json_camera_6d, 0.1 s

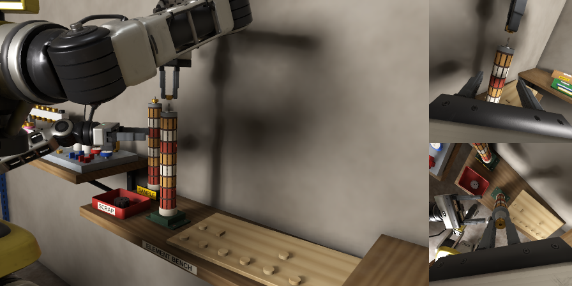R -123 -132 948, -3 98 21, 97 -2 24, 21. L -196 -25 965, 100 1 7, 7 20 -98, 72. Base. Camera 442, 3 -98 -21
{"right": {"position": [-0.123, -0.132, 0.948], "rotation": [-0.234, -0.213, 0.949, 0.972, -0.016, 0.236], "gripper": 0.021}, "left": {"position": [-0.196, -0.025, 0.965], "rotation": [0.027, -0.980, -0.195, 0.069, 0.197, -0.978], "gripper": 0.072}, "base": [0.000, 0.000, 0.000]}

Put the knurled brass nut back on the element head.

{"right": {"position": [-0.122, -0.123, 0.949], "rotation": [-0.234, -0.213, 0.949, 0.972, -0.016, 0.236], "gripper": 0.000}, "left": {"position": [-0.196, -0.025, 0.965], "rotation": [0.025, -0.980, -0.195, 0.069, 0.197, -0.978], "gripper": 0.072}, "base": [0.000, 0.000, 0.000]}
